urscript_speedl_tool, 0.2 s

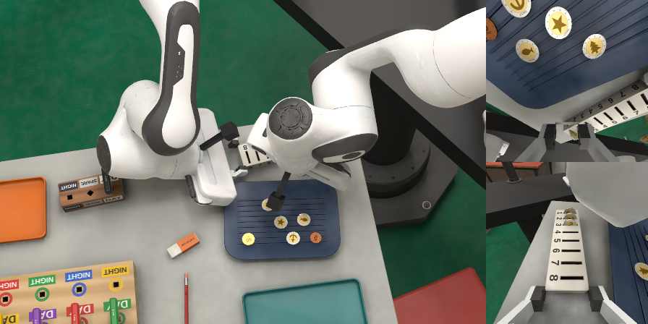R -72 1443 687, 82 53 22, 26 0 -97, 49. L 53 1401 644, 9 98 15, -88 0 48, 25. Camera 1465, -4 90 42, 100 4 0

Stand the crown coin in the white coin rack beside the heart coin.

speedl(in_tool([0.000, 0.001, 0.000, 0.00, 0.00, 0.00]), a=5) # right
rq_move(123) # right
speedl(in_tool([-0.046, 0.030, 0.009, 0.04, 0.43, 0.64]), a=5) # left
rq_move(191) # left
